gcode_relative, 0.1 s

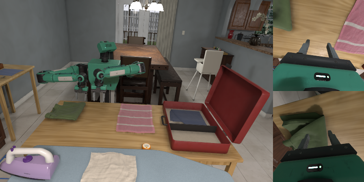R 447 -158 893, 0 -10 -99, 1 99 -10, 67. L 646 46 996, 3 -3 -100, 1 100 -3, 62. Base. Camera 1878 300 1633, -91 3 -41, 0 100 6

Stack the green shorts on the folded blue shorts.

T1 G91 G1 X0.2 Y0.8 Z-1.3 A-0.3 B0.1 C0.0 S67.3
T2 G91 G1 X-1.2 Y-18.8 Z-8.2 A-0.8 B0.2 C-0.2 S61.7
